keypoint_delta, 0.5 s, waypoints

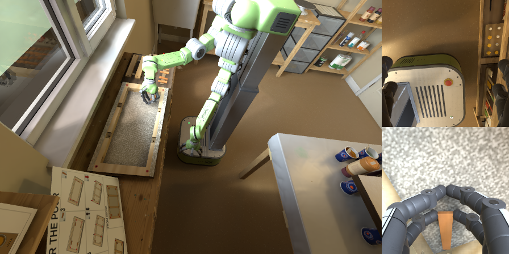R -142 832 744, -5 99 -12, -91 1 42, 0, tips 18 -5 146, 18 8 146, -18 17 146, -18 -17 147. L 152 1064 524, 0 100 0, -99 0 16, 126, tips 18 74 147, 18 -74 147, -18 -74 147, -18 74 147. Base. Camera 1636, 12 82 56, 99 -14 0

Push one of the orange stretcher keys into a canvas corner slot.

R502500505504500506504500506t500503499i500495498m500496499r500506498 L500500501 B500500500
